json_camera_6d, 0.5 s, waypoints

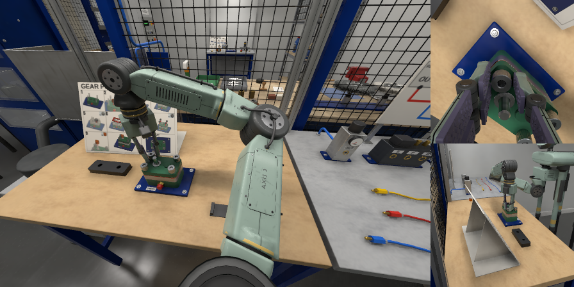R -220 32 491, 0 78 63, 81 -36 45, 26. Base. Camera 1296, 0 -78 -63
{"arm": {"position": [-0.220, 0.032, 0.491], "rotation": [-0.581, -0.513, 0.632, 0.814, -0.364, 0.453], "gripper": 0.026}, "base": [0.000, 0.000, 0.000]}

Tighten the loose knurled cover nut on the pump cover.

{"arm": {"position": [-0.220, 0.032, 0.491], "rotation": [-0.835, -0.350, 0.424, 0.550, -0.525, 0.649], "gripper": 0.017}, "base": [0.000, -0.001, 0.000]}
